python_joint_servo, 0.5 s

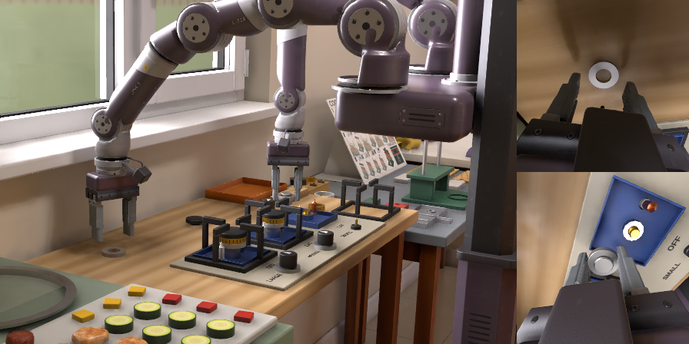R joints -10 47 36 97 -4 0 73, 370 -136 73, 0 0 -100, -87 -50 0, 40. L joints 8 77 18 46 0 39 -30, 560 264 47, -1 0 -100, -37 -93 0, 62. Torso joints 874. Base. Camera -432 1540 514, 45 -87 -21, -88 -47 3
right.servo_j([-0.169, 0.828, 0.632, 1.687, -0.064, -0.004, 1.281])
right.gripper.move(0.040)
left.servo_j([0.147, 1.348, 0.322, 0.799, -0.002, 0.678, -0.528])
left.gripper.move(0.062)
torso.move(0.874)
base.move(0.000, 0.000, 0.000)

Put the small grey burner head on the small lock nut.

right.servo_j([-0.037, 0.769, 0.787, 1.700, -0.013, -0.112, 1.064])
right.gripper.move(0.001)
left.servo_j([0.148, 1.349, 0.322, 0.798, -0.003, 0.678, -0.528])
